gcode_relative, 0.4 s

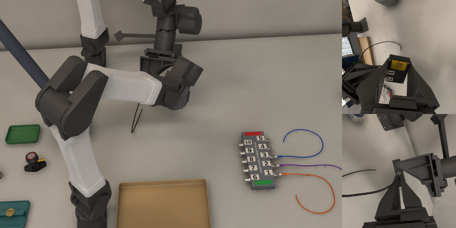R 232 29 125, -6 83 -56, 28 55 79, 7. L 220 83 101, -22 -57 -79, 30 73 -61, 49. Camera 226 -893 931, 4 71 -71, 99 -11 -4

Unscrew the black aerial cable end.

T1 G91 G1 X-0.4 Y2.8 Z3.6 A-24.0 B-28.0 C35.5 S0.0
T2 G91 G1 X0.0 Y0.0 Z0.0 A0.0 B0.0 C0.0 S39.3
